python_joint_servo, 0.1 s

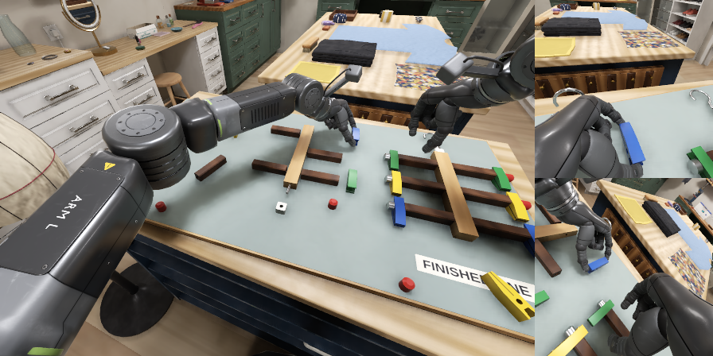R joints 103 53 -70 100 74 -82 35, 570 -245 118, 0 -1 -100, 98 18 0, 24, tips 15 20 124, 15 74 125, 6 43 75, -10 40 66, -21 39 60. L joints 103 2 -97 50 101 -36 49, 685 -142 43, -11 -62 -78, -99 17 0, 39, tips 15 -10 124, 15 -83 126, 7 -45 63, -10 -43 56, -22 -42 51. Torso joints 187. Base. Camera 159 11 391, 69 11 -72, 14 -99 -2
right.servo_j([1.793, 0.920, -1.228, 1.741, 1.289, -1.433, 0.619])
right.gripper.move(0.024)
right.move_thumb(0.015, 0.020, 0.124)
right.move_index(0.015, 0.074, 0.125)
right.move_middle(0.006, 0.043, 0.075)
right.move_ring(-0.010, 0.040, 0.066)
right.move_little(-0.021, 0.039, 0.060)
left.servo_j([1.795, 0.042, -1.691, 0.872, 1.755, -0.623, 0.855])
left.gripper.move(0.039)
left.move_thumb(0.015, -0.010, 0.124)
left.move_index(0.015, -0.083, 0.126)
left.move_middle(0.007, -0.045, 0.063)
left.move_ring(-0.010, -0.043, 0.056)
left.move_little(-0.022, -0.042, 0.051)
torso.move(0.187)
base.move(0.000, 0.000, 0.000)

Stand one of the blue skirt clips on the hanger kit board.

right.move_thumb(0.015, 0.020, 0.125)
left.servo_j([1.778, 0.041, -1.696, 0.874, 1.743, -0.608, 0.858])
left.gripper.move(0.024)
left.move_thumb(0.016, -0.028, 0.122)
left.move_index(0.017, -0.064, 0.123)
left.move_middle(0.007, -0.044, 0.063)
left.move_ring(-0.010, -0.042, 0.056)
left.move_little(-0.021, -0.042, 0.051)
